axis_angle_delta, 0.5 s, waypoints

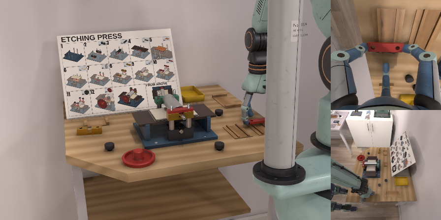R 408 -34 24, -1 0 -100, 51 86 0, 66, tips 0 -51 146, 40 25 147, -22 13 143. Base. Camera -558 561 482, 89 -27 -36, -30 -95 -2

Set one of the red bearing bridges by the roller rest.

position: 0.0 0.0 -0.7; rotation: -0.90 0.27 0.36 0.2; gripper: 5.2; thumb: 0.0 0.3 0.0; index: -0.4 -0.4 -0.1; middle: 0.0 0.0 0.0
base: 0.0 0.0 0.0
